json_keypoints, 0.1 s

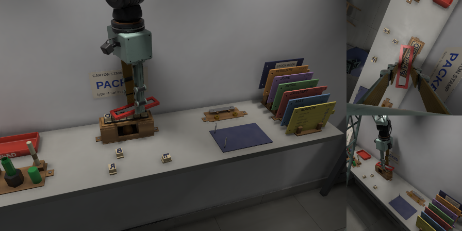R 493 -630 135, -1 0 -100, 32 -95 -1, 46. Camera 579 67 578, -24 -78 -58, -96 28 2
{"arm": {"points": [494.1, -630.1, 254.9, 482.1, -598.5, 135.1, 503.3, -660.8, 134.6]}}

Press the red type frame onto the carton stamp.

{"arm": {"points": [521.0, -633.4, 253.9, 519.9, -605.5, 133.8, 523.2, -662.0, 134.0]}}
